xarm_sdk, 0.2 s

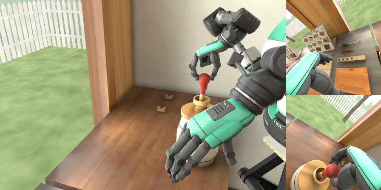R 360 -138 337, 0 0 -100, 76 -65 0, 31, tips 2 23 122, 24 67 124, 6 72 124, -10 43 56, -22 42 51. L 538 281 337, 0 0 -100, -100 0 0, 96, tips 15 12 123, 21 -106 124, 4 -106 125, -13 -107 122, -28 -104 102. Base. Camera 710 626 652, -16 -89 -42, -98 18 -1
right.set_servo_cartesian([360.1, -138.1, 337.1, 179.8, 0.1, 49.5])
right.set_gripper_position(275)
right.move_thumb(2.3, 23.1, 122.3)
right.move_index(24.3, 66.7, 124.2)
right.move_middle(5.8, 71.7, 124.2)
right.move_ring(-10.4, 43.1, 55.7)
right.move_little(-22.2, 41.7, 50.7)
left.set_servo_cartesian([537.8, 281.1, 337.3, -180.0, 0.0, -89.9])
left.set_gripper_position(850)
left.move_thumb(15.1, 12.0, 123.1)
left.move_index(21.1, -105.7, 124.2)
left.move_middle(4.0, -106.2, 125.3)
left.move_ring(-12.5, -106.9, 121.5)
left.move_little(-28.1, -104.4, 102.2)
base.move(0.0, 0.0, 0.0)

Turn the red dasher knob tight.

right.set_servo_cartesian([362.0, -138.9, 327.4, 179.5, 0.5, 35.7])
right.set_gripper_position(137)
right.move_thumb(18.2, 65.0, 105.6)
right.move_index(20.7, 48.6, 118.0)
right.move_middle(5.3, 49.4, 115.8)
right.move_ring(-10.2, 42.6, 55.9)
right.move_little(-21.7, 41.7, 50.9)
left.set_servo_cartesian([539.3, 280.4, 337.2, -180.0, 0.0, -90.0])
base.move(0.0, 0.2, 0.0)
